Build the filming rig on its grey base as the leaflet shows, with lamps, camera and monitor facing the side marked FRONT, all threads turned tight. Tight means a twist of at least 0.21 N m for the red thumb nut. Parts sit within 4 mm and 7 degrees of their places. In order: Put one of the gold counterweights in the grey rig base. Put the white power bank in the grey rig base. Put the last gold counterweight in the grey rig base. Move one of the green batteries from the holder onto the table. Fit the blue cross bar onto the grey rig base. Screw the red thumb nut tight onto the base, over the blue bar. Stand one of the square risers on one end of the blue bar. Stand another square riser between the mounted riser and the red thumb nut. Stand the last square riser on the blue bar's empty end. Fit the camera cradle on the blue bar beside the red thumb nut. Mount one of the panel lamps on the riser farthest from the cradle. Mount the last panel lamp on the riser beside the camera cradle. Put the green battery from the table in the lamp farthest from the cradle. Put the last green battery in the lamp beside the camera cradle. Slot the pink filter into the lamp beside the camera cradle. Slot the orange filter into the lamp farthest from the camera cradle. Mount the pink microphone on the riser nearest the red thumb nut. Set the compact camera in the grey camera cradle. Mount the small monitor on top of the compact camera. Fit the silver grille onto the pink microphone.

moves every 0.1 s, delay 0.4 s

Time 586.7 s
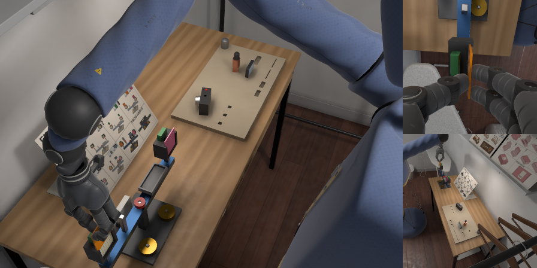C547 R443713378505600494592493461000t500489677i515509678m485510678e504599467

R503504498
R503504498
R502504498500500501500
R502504499501500502500
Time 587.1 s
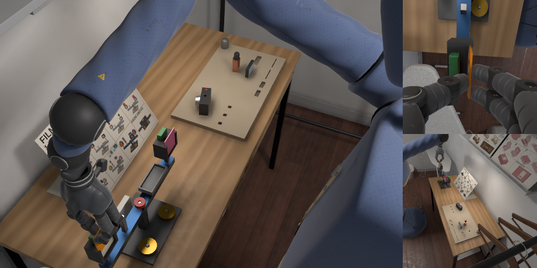C547 R443715378503600495592495460000t500489677i515509678m485510678e504600467

R502503499
hold
hold
hold
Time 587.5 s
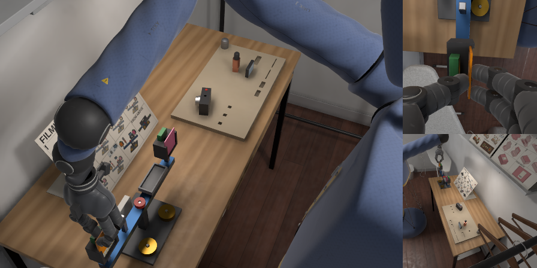C547 R444717378501600496592497460000t500489677i515509678m485510678e503601467

Ri500493497
R501497499t500505498i500496499m500497499
R501496499t500499500i500501500m500501500
R501495499t500498500i500502500m500502500
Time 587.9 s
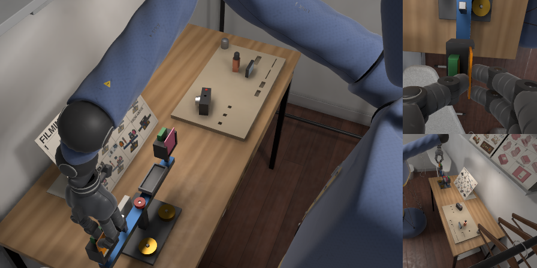C547 R444718378501600496592498460000t500489677i515509678m485510678e503601467

R501494499t500497500i500503500m500503500
R501492499t500496500i500504500m500504500
R501493500t500494500i500506500m500505500
R501496500
R501498499
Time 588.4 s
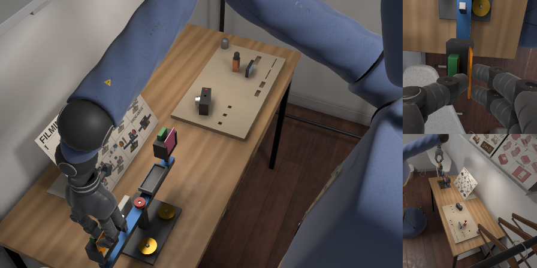C547 R444716377501600496592498460002t500487677i515511678m485512678e504600467

hold
hold
R504500505t500497500i500504500m500504500e503499506
R510501513t500493500i500507500m500508500e507499514
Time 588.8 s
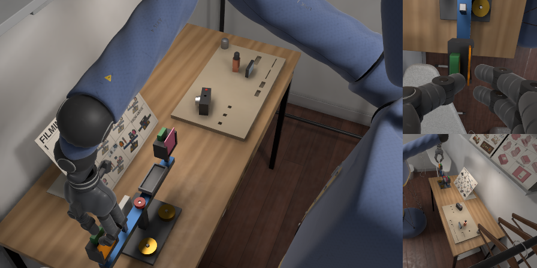C547 R444714378501600496592498460014t500481677i515517678m485517678e504599467

R518502524e512500527
R524504534e517502537
R528505541e522502542
R530506543e525502543
